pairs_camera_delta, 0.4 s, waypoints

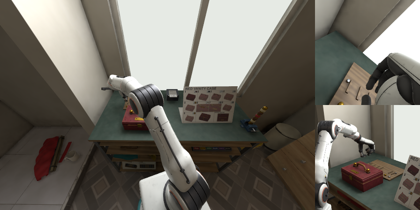R -271 -63 961, 9 69 72, 2 -72 69, 4, tips 25 48 154, 25 85 157, 9 62 105, -14 57 93, -30 56 84. Base. Camera 708, 0 -74 -68

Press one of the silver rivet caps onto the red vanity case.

position x=-30 y=-12 z=+67 rotation rx=-1.6 ry=+1.2 rz=-1.3 grip=+1 thumb thumb_x=+0 thumb_y=+0 thumb_z=+0 index index_x=+0 index_y=+0 index_z=+0 middle middle_x=+0 middle_y=+1 middle_z=+1 ring ring_x=+0 ring_y=+0 ring_z=+0 little little_x=+0 little_y=+0 little_z=+0 | base forward=+0 left=+0 turn_left=+0.0
